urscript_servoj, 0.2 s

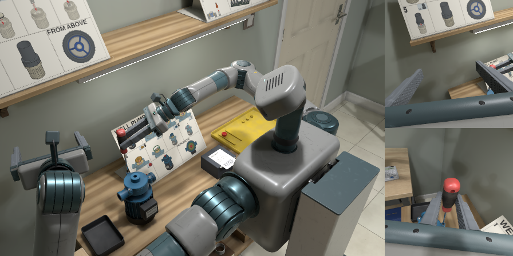R joints 90 19 -84 117 -127 47 47, 567 196 1148, 36 79 -49, 91 -41 0, 33. L joints 14 75 61 129 -82 89 20, 411 480 1396, 92 -26 -28, -28 -96 -3, 128. Torso joints 721. Base. Camera -305 662 1939, 58 -54 -61, -68 -73 -1
servoj([1.5714, 0.3281, -1.4577, 2.0386, -2.2215, 0.8191, 0.8228]) # right
rq_move(190) # right
servoj([0.2495, 1.3105, 1.0593, 2.2483, -1.4262, 1.5532, 0.3437]) # left
rq_move(0) # left
set_torso([0.721])
set_base([0.000, 0.000, 0.0000])

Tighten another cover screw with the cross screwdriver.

servoj([1.5980, 0.3419, -1.4701, 2.0104, -2.1195, 0.7540, 0.7236]) # right
rq_move(254) # right
servoj([0.2502, 1.3116, 1.0597, 2.2483, -1.4254, 1.5534, 0.3447]) # left
set_base([0.000, 0.000, 0.0005])
